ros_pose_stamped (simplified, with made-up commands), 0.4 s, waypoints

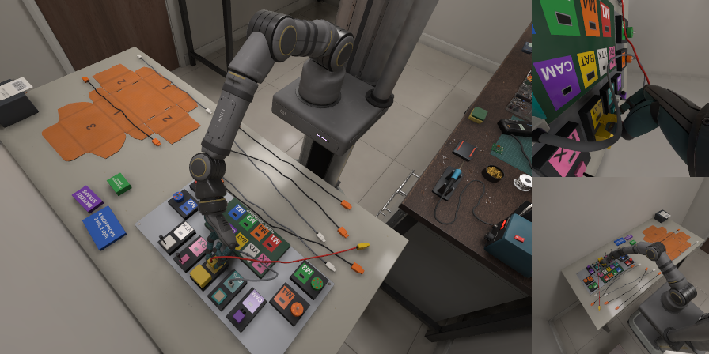R 651 151 55, 68 10 -72, -8 99 7, 8, tips 15 24 104, 13 50 106, 6 38 52. Base. Camera 747 357 696, -45 -36 -82, -67 74 5
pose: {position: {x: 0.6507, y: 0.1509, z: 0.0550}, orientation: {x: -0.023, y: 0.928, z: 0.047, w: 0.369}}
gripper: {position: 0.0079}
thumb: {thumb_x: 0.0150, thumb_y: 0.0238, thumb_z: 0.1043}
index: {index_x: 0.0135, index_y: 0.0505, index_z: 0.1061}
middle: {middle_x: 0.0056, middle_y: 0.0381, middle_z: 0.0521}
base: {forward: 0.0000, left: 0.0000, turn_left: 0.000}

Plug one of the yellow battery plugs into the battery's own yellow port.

pose: {position: {x: 0.6506, y: 0.1511, z: 0.0485}, orientation: {x: -0.027, y: 0.934, z: 0.047, w: 0.352}}
gripper: {position: 0.0000}
thumb: {thumb_x: 0.0149, thumb_y: 0.0342, thumb_z: 0.1014}
index: {index_x: 0.0150, index_y: 0.0398, index_z: 0.1028}
middle: {middle_x: 0.0055, middle_y: 0.0381, middle_z: 0.0520}
